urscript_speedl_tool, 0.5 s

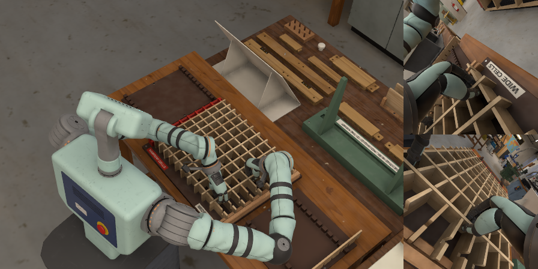R 172 1541 1027, -2 100 -2, -61 0 79, 4, tips 12 31 104, 18 47 106, 3 47 105. L 50 1539 936, 1 100 -2, -60 2 80, 4, tips 13 -32 105, 18 -48 105, 4 -48 105. Base. Camera 1585, 0 78 62, 100 0 0

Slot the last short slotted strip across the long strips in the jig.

speedl(in_tool([0.002, -0.024, -0.062, 0.01, 0.00, 0.00]), a=5) # right
rq_move(218) # right
set_thumb([0.000, -0.006, 0.000]) # right
set_index([0.000, 0.008, 0.000]) # right
set_middle([0.000, 0.008, 0.000]) # right
speedl(in_tool([0.000, -0.015, -0.081, 0.00, 0.00, 0.00]), a=5) # left
rq_move(192) # left
set_thumb([-0.001, 0.018, 0.000]) # left
set_index([0.000, -0.015, 0.000]) # left
set_middle([0.000, -0.015, 0.000]) # left
set_base([0.000, 0.000, 0.000])
